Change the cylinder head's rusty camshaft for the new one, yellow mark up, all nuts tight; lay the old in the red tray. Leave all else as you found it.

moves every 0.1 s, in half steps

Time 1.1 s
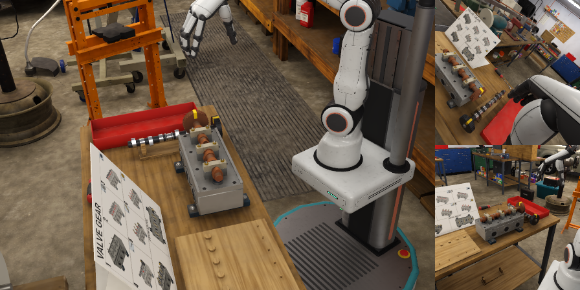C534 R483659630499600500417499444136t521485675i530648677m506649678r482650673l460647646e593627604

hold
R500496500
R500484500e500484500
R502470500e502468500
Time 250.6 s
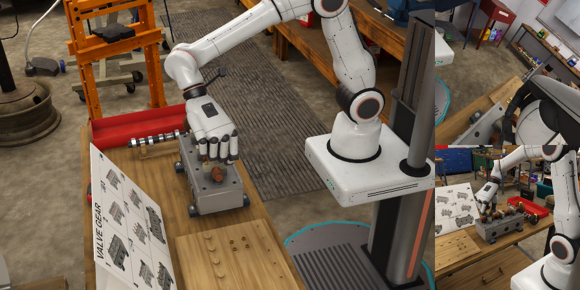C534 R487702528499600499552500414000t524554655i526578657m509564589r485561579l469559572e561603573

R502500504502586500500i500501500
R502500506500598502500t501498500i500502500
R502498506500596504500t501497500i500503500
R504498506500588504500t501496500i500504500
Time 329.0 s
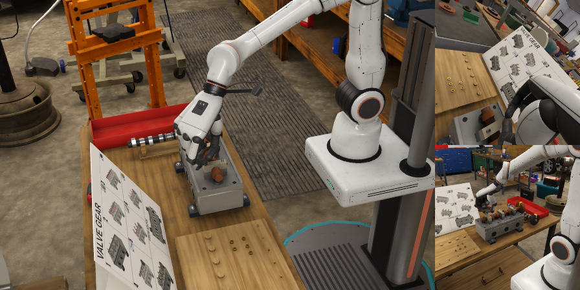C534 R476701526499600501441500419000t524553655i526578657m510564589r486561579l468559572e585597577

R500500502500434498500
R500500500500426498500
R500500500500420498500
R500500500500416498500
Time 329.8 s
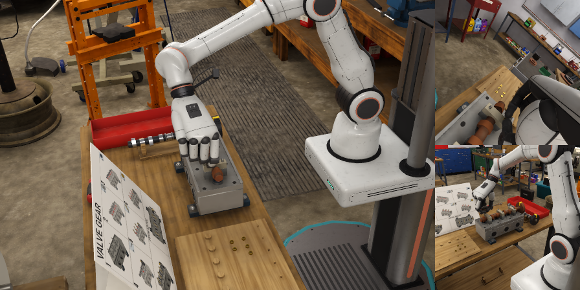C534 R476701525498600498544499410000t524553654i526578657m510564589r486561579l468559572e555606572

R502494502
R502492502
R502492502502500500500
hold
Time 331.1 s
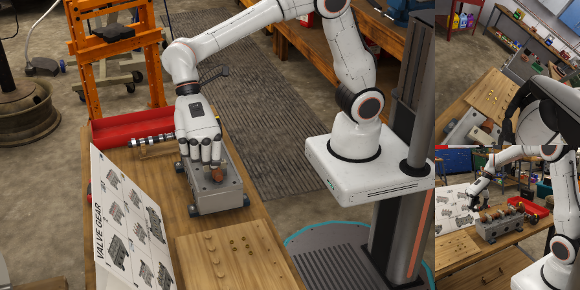C534 R481695513500600501522501402000t525554654i526578657m509563591r486560581l469559574e561603571

R536506404498564502500i501498499m500499505r500499504l501499503
R534520416498562504500t500502500i500498499m500499504r500499503l501499503
R530538426498562504500m500500504r500499503
R528554438496560504500t500501500l501499502
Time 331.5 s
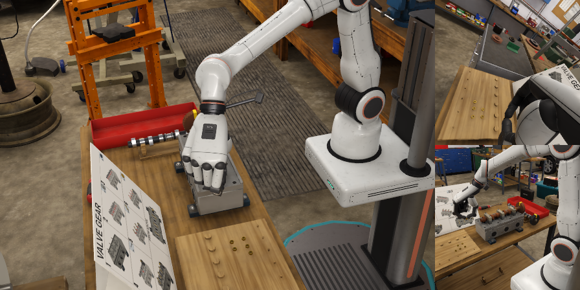C534 R487701495502600502475502403000t525554655i526578657m509562596r486559585l469557577e574599570

R524564448496556506500m500500502r500500502l501499502
R520562456498548506500m500500502
R518552462498542504500t500502499r500500501
R516542468498536504500
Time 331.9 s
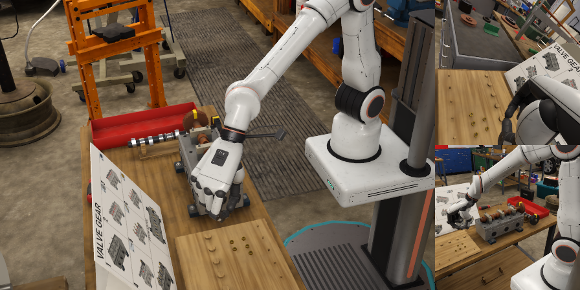C534 R491714485501600501443502418000t525554655i526578657m509562598r486559587l470556579e577599568

R514538472498530504500m500500501r500499501l500500501
R512532476498524504500
R510526480498522504500
R510524482500520502500
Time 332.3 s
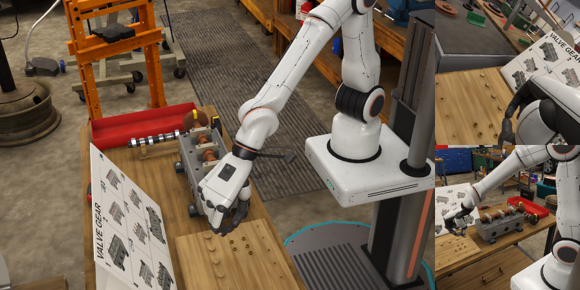C534 R493721480500600500428500430000t524554655i526578657m509562599r486558588l469556580e577599565

R510524484500518502500
R508522486500516502500
R508522486500516500500
R506526486500516500500
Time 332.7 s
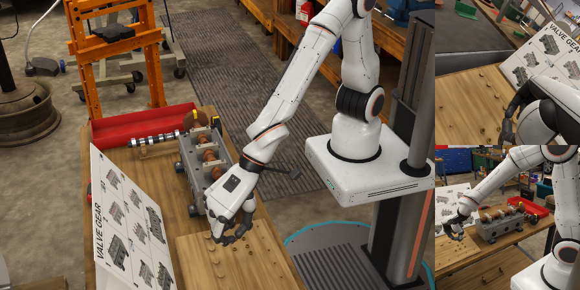C534 R495727476500600501420501440000t524554655i526578657m509562599r486558588l469556580e575601561

R506532486500516502500
R506536488498514502500
R504534494498510500500
R502530498
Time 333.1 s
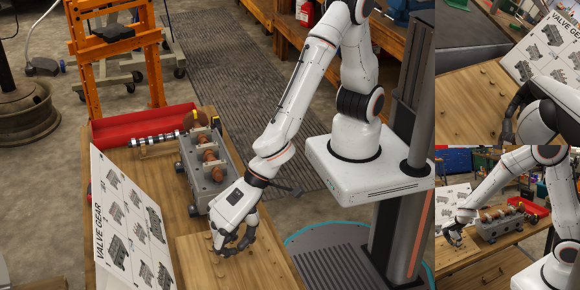C534 R495735474500600501415501447000t524554655i526578657m509562599r486558588l469556580e572603555

R500520502
R500514504
R500506502
hold
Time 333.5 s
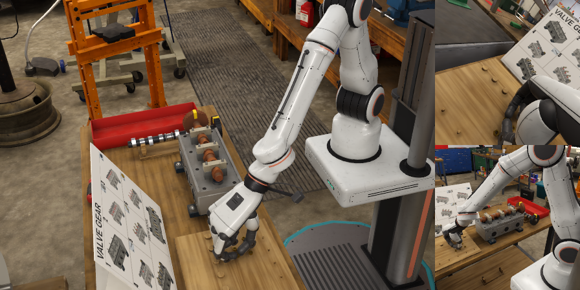C534 R495737474500600500415500447000t524553655i526578657m509562599r486558588l469556580e570604553

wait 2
Rt500501500i500499500
R500496504t500501500i500499500
Rt500499500i500501500
R500494502t500498500i500502500
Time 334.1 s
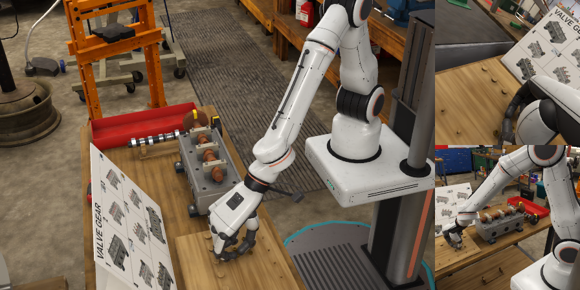C534 R495737474500600500415500447000t524554655i526578657m509562599r486558588l469556580e571604553

R500486502t500497500i500503500
R500472502t500497500i499505500m500500503r500500502l500500502
R500452502r500500503
R502440502m500500503l500500502
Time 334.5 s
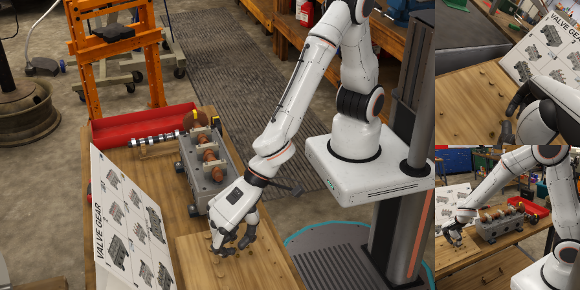C534 R495731474500600500415500447001t524550655i525583657m509562601r486558590l469556581e573602556

R504458502m499500503r500500503l501500502
Rm499500503r500500503l501500502
Rm499500503
Rm500500502l501499501
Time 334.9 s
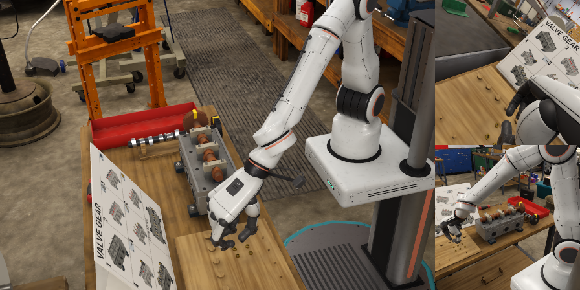C534 R496726474500600500415500447002t524550655i525584657m509562604r486558593l470556584e575601558

R500498502
Ri500499499
Rt500499501i499501502
Rt500489511i497515514
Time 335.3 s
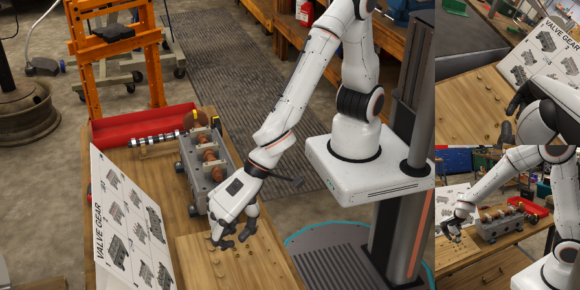C534 R495726474500600500415500447003t524549655i525585659m509561605r486558593l470555584e575601558

Rt500470521i495539522
Rt500451521i497554516
Rt497448509i498545504
Rt498466500i501524497
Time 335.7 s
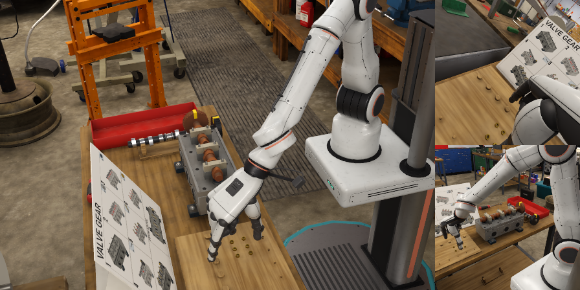C534 R495726474500600500415500447085t523495678i520643678m509562605r486558593l470555584e575601558

Rt498484497i501509498
Rt499493498i501504499
hold
Rt500498500
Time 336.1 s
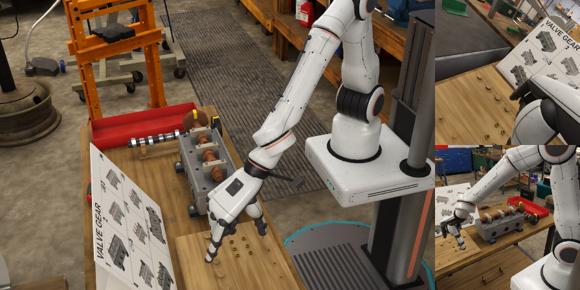C534 R495726474500600500415500447098t521485675i521646677m509562605r486558593l470555584e575601558

hold
R498490508500502500500t500511502i500496501
R494464528500504500500t500516502i500490501
R488438548500506500500t500515501i500489501
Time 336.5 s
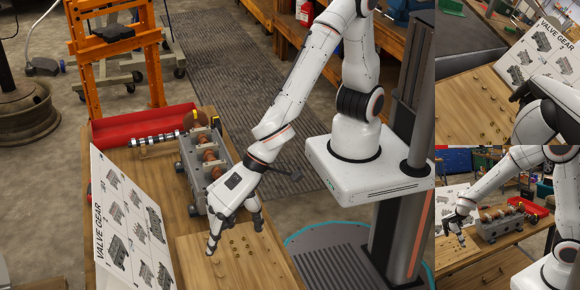C534 R494721477500600500414500449081t521497677i521637679m509562605r486558593l470555584e577600561

R486422560500506500500t500511500i500491499
R486418564500508500500t500510499i500492499
R486414564502508500500t500512500i500490500
R486416566502508500500t500512500i500488500
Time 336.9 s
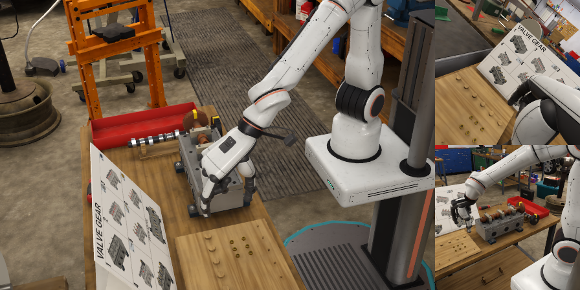C534 R491704491499600500411499454062t521510677i521625678m509562605r486558593l470555584e587597573

R484416568502508498500t500505500i500489500
R482426574502508498500t500503500i500496500
R478448586502508500500t500502500i500497500
R476472596502508500500t500502500i500498500m500500499r500500499l500500499
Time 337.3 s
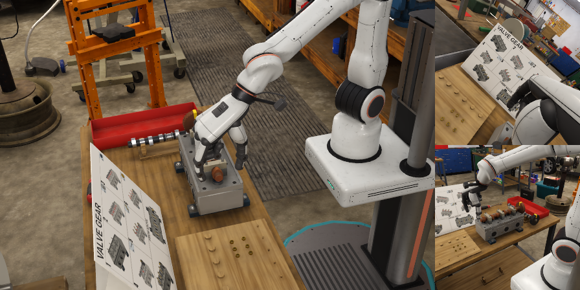C534 R487691508499600500409499459053t522515677i521618678m509562605r486558593l470555584e596597581

R474488604502508498500t500499500i500500499m500501500r500499500l500500501
R474496606502508498500t500501500i500499500m500501500
R474500606502508500500t500503500i500498500m500500498r500500499l500501499
R474500604502508500500t499500500i500499500m500499500r500500501l500501500
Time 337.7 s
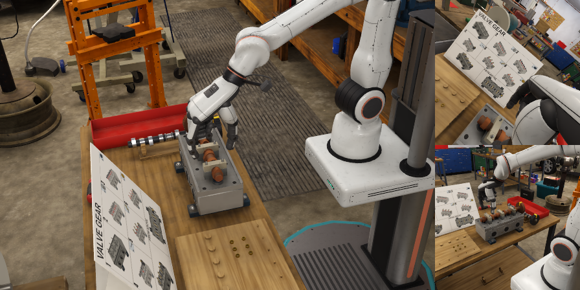C534 R481690530500600499407500464050t522517677i521616678m509562604r486557593l470556584e602597583

R476498604504508500500t500501500
R476500604504508500500m500500502r500500501l500499501
R474500606502508500500
R474500604502508500500
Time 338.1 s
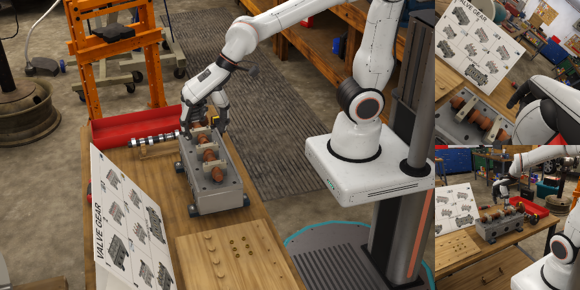C534 R476690552500600499405500470050t521517677i521616678m509562606r486557594l469555585e604598580

R474502604504508500500l501500500
R476510598504508500500
R482532574502506500500
R490550546
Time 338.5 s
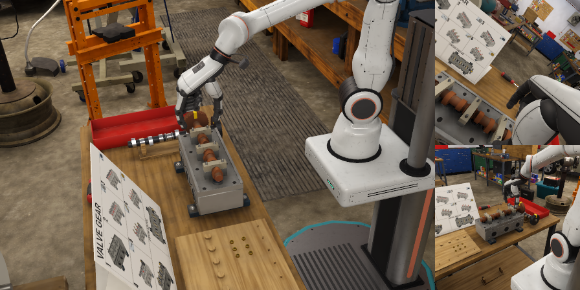C534 R471694571500600499403500474050t521517677i521616678m509562606r486557594l470555585e600597578

R496552522
R500538506502502502500
R500518500502502502500
hold
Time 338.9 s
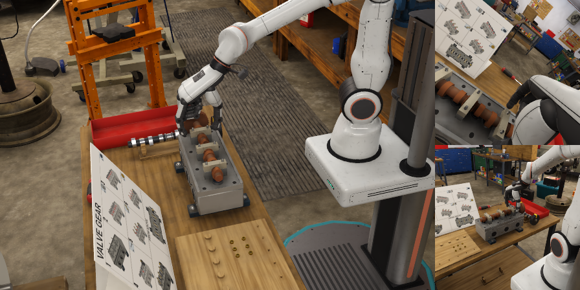C534 R471701572500600500403500475050t521517677i521616678m509562606r486557594l470555585e596597579

R502500500
hold
Rt500504500i500496500
Rt500505500i500495500
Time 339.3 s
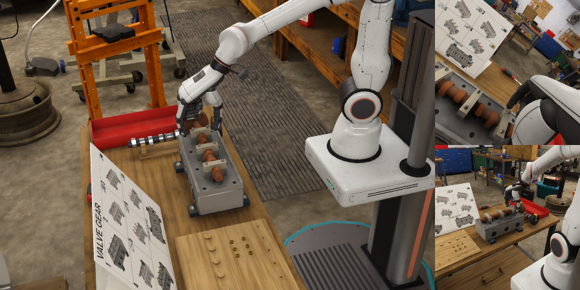C534 R471701572500600500403500475048t522519677i521614678m509562606r486557594l470555585e596597579

Rt500505500i500495500
Rt500504500i500495500
Rt500504500i500496500
Rt500504500i500496500
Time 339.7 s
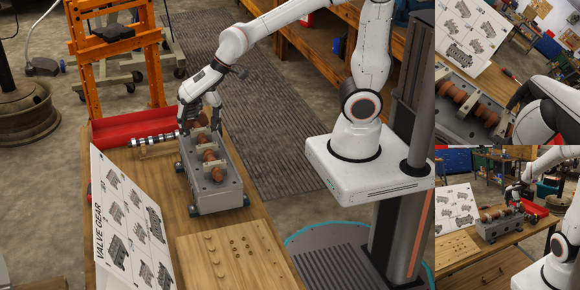C534 R471701572500600500403500475040t522524677i521608678m509562606r486557594l470555585e596597579

Rt500504500i500496500
Rt500501500i500499500
Rt500507499i500494499m500500497r500500498l500500498
Rt500513498i501488498m500499495r500500496l501500496
R500494500t501515498i502486498r500500496
R500480500t501516498i502485498m500500495r500500496l501501496
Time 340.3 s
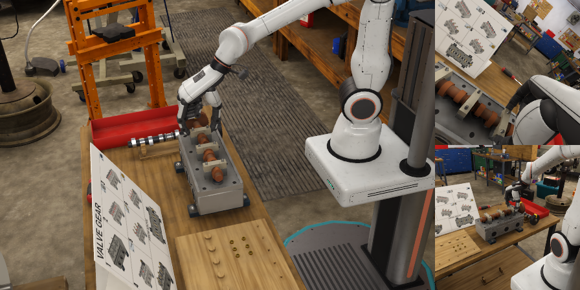C534 R471701572500600500403500475037t521526677i521607677m509561601r486557590l470555581e597597579

R500462498m500500495r500500496l501501496
R502440492i501485498r500500496
R508436476m500500496r500501496l500501497
R518456440m500500496r500501496l500501497
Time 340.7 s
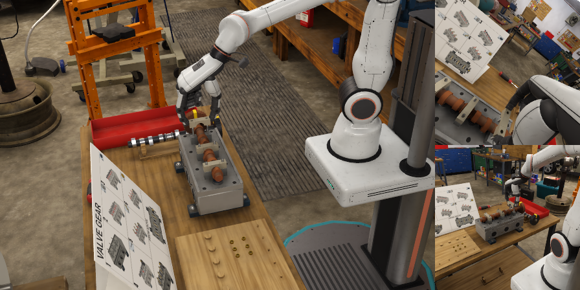C534 R471690570499600500403499475036t521526677i522607678m509561596r487557586l470557577e601597578

R526482410
R530496400m500500496r499501496l500501497
R530498398
R530500398m500501497r499501497l500501498
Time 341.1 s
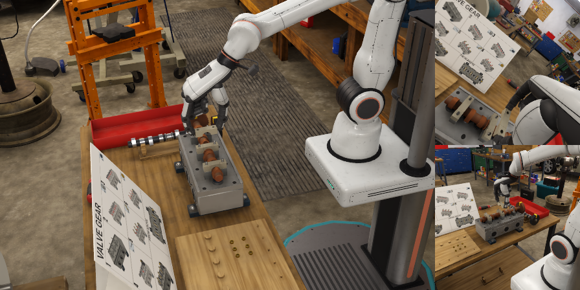C534 R477688549500600501403500475037t521526677i522607678m509562591r486558581l470558574e606598581

R530500398m500502498r500502498l500501498
R530500398
R528498400
R530500398r499502499
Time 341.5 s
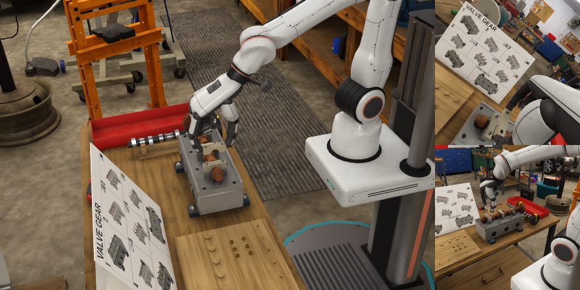C534 R484688527499600502403500475037t521526677i522607678m509563589r486560580l469559572e604598584

R530500400
R530504400
R528512402
R528532408
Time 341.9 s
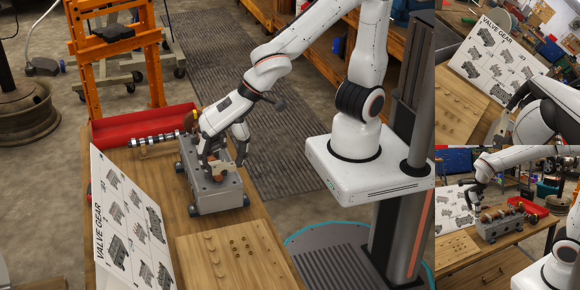C534 R490689505500600501403500475037t521526677i522607678m509563589r485561579l469559572e596597582

R526552416
R522564424
R522570426
R522572428
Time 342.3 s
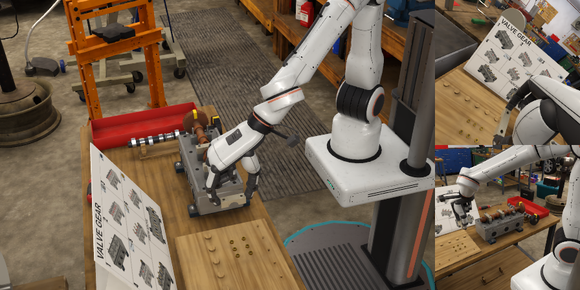C534 R495702486500600501403500475037t521526677i522607678m509563589r485561579l469559572e587597572

R522570430
R522572430
R520572436
R514570452
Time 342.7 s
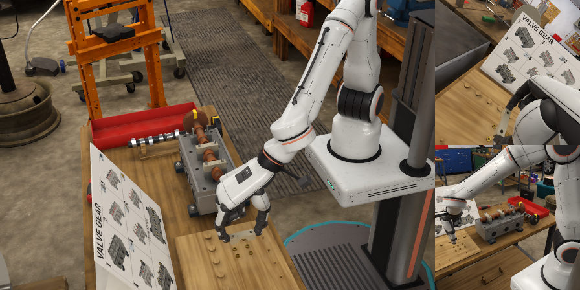C534 R500718471500600502403501475037t521526677i522607678m509563589r485561579l469559572e579601557

R508560472
R504548490
R502536500
R500524504
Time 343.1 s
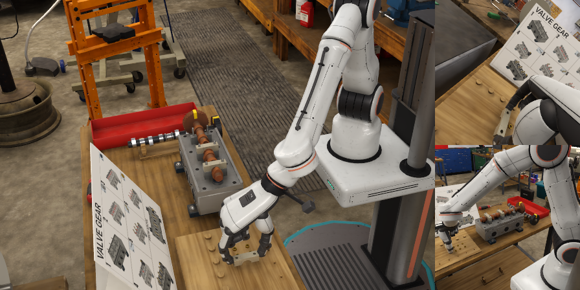C534 R501729466500600501403500475037t521526677i522607678m509563589r485561579l469559572e575604550

R500514504
hold
R500500504
hold
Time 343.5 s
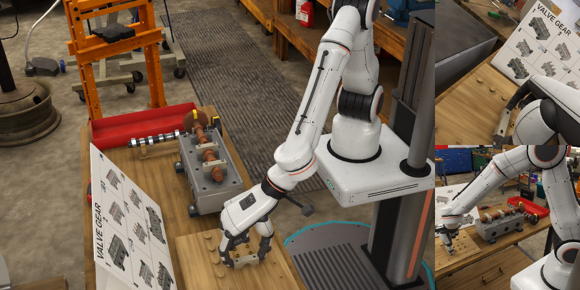C534 R501731467500600500403500475037t521526677i522607678m509563589r485561579l469559572e575604549

hold
Rt501510499i500490499
R500498502t500502500i500498500
R500496502t500499500i500501500
R500494502t500499500i501501500
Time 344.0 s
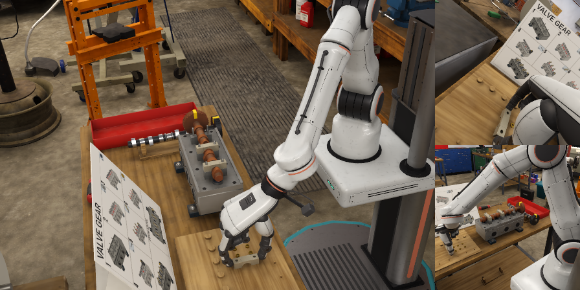C534 R501731467500600501403500475040t521524677i521608678m509563589r485561579l469559572e575604549

R500486502t500498500i500502500
R500476504t500498500i500502500
R498456510t500493500i500507500m500499504r500499502l500499502
R496440520t500493500m500499508r501495505l501497507
